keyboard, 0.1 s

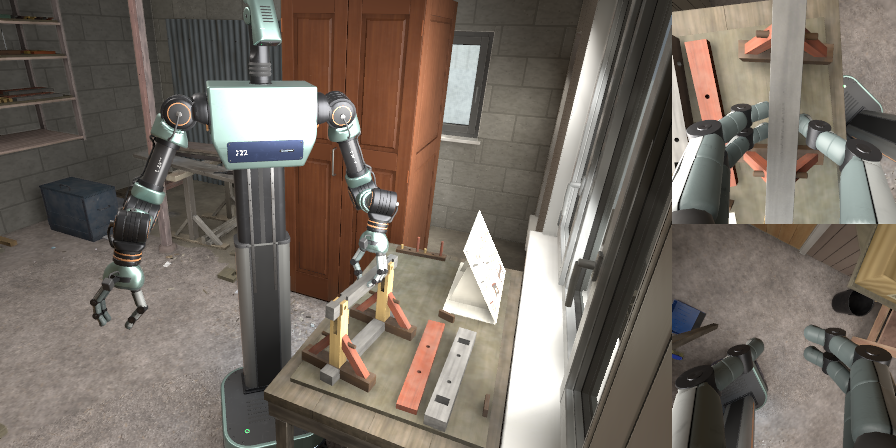R -503 637 854, -21 95 -22, -98 -21 3, 38, tips 0 -28 145, 12 27 147, -12 27 146. L 106 657 1101, -17 95 -26, -83 1 56, 20, tips 0 19 144, 12 -19 146, -12 -19 146. Base. Camera 915, 1 40 92, 100 -3 0

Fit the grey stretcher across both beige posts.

L> f2 x15 index 0 -1 1 middle 0 0 -1
